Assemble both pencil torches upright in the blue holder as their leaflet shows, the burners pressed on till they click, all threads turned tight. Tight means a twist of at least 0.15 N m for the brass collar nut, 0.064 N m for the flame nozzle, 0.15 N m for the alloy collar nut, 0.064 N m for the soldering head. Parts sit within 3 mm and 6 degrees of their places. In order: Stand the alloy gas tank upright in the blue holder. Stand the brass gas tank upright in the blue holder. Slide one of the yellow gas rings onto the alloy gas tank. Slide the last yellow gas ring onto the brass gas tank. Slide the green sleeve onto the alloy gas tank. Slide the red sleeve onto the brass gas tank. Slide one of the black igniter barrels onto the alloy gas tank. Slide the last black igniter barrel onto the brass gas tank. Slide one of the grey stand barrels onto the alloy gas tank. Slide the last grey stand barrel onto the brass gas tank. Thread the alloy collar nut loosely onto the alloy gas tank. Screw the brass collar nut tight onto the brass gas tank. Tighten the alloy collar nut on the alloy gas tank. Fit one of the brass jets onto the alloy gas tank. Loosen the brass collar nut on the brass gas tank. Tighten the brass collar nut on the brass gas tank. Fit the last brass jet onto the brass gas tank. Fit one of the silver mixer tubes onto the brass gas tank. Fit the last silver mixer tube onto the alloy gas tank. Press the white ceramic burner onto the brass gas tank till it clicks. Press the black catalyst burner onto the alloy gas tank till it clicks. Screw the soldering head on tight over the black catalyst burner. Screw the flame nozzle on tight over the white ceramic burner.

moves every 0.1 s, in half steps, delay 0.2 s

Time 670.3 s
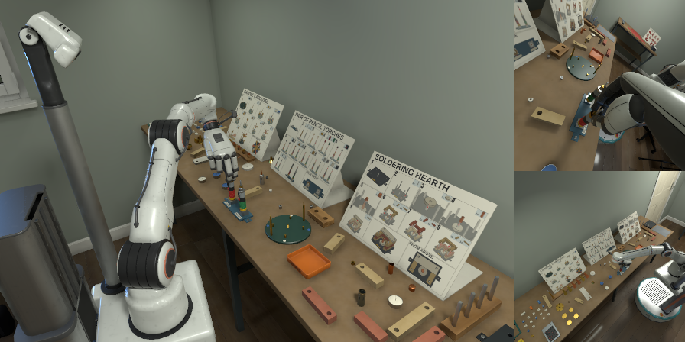C529 R458674563501600500534500406007t521553676i533581678m508581677r486561580l468560572e429600489

hold
hold
hold
R500504498
hold
hold
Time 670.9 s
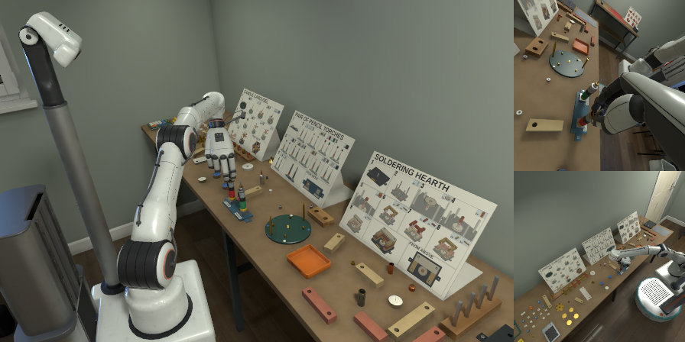C529 R458674563500600500516500401007t521553676i533581678m508581677r486561580l468560572e431604492

R500506498498484500500t502505499
R500506498498466500500t501502500i500499500m500499500
R499506496500446500500t500499500i500501500m500501500
R499508496500428500500t499499500m500503501
R499508496500418500500t499498500i500502500m500503500
R501508496500412500500t499498500i500503500m500503500
